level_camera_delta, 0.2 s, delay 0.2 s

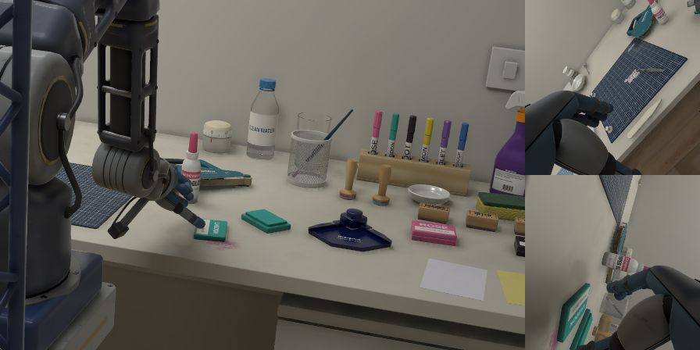R -65 480 1316, 70 62 36, -36 -13 92, 67, tips 13 0 105, 19 79 107, 5 80 105, -9 34 56. L -434 298 1176, 0 100 0, -19 0 -98, 81, tips 13 10 103, 18 -89 104, 3 -89 105, -11 -90 102. Camera 531, 3 30 95, 99 -10 0

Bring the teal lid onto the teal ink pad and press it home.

R507479508511544524498t500501500i500503498m500498500r500500499 L500500500500500500500
